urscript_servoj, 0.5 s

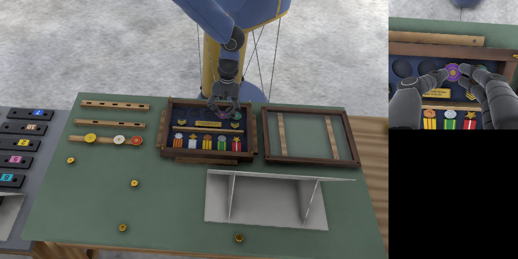R joints -15 121 -8 128 -52 10 83, 493 -563 42, -1 0 -100, 65 76 0, 20, tips 0 -21 177, 15 21 178, -15 22 179. Torso joints 631. Base. Camera 1185 -1227 1094, -51 38 -78, 59 81 1
servoj([-0.2677, 2.1179, -0.1403, 2.2270, -0.9153, 0.1720, 1.4524])
rq_move(222)
set_thumb([0.000, -0.021, 0.177])
set_index([0.015, 0.021, 0.178])
set_middle([-0.015, 0.022, 0.179])
set_torso([0.631])
set_base([0.000, 0.000, 0.0000])

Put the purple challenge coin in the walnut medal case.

servoj([-0.2074, 2.1380, -0.1596, 2.2323, -0.9319, 0.2145, 1.4478])
rq_move(199)
set_thumb([0.000, -0.029, 0.176])
set_index([0.015, 0.027, 0.178])
set_middle([-0.015, 0.027, 0.178])
set_base([0.000, 0.000, 0.0003])
